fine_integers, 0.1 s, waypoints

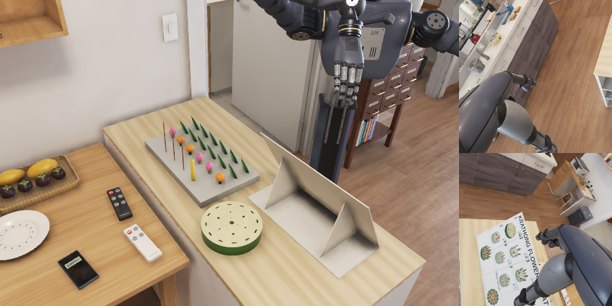R 490 -112 456, 0 0 -100, 100 0 0, 96, tips 15 -12 123, 21 106 124, 4 106 125, -13 107 122, -28 104 102. L 492 360 405, 0 0 -100, -100 0 0, 96, tips 15 12 123, 24 -105 124, 6 -106 125, -10 -40 66, -21 -39 60. Base. Camera 1499 -360 959, -80 -7 -60, -9 100 2
48990,-11156,45569,22212,22204,10,9600,1494,-1197,12309,2112,10565,12424,394,10618,12530,-1255,10668,12163,-2816,10436,10223,49219,35957,40527,-22209,22210,-25,9600,1504,1228,12299,2395,-10539,12435,591,-10618,12530,-998,-4028,6571,-2117,-3909,6016,0,0,0

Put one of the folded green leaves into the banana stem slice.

49076,-11286,45547,22217,22213,-1,9600,1493,-1192,12310,2112,10562,12425,393,10616,12531,-1256,10666,12164,-2816,10434,10224,49435,35854,40457,-22215,22216,0,9600,1501,1198,12309,2312,-10566,12424,597,-10619,12530,-1007,-4032,6568,-2094,-3852,6036,5,0,-1382
